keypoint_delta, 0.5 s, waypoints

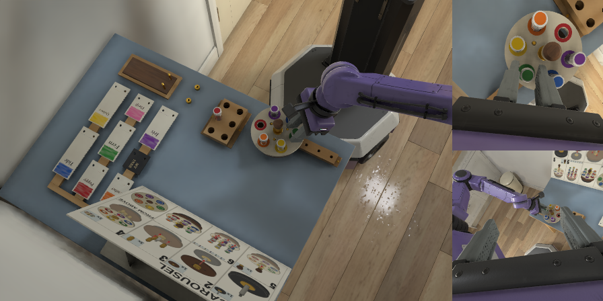R -31 555 668, 31 61 -72, -95 27 -18, 94. L 74 1047 435, -40 91 -9, -19 1 98, 27. Camera 1137, -8 93 35, 100 9 0

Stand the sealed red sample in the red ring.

R500500500 L500456500
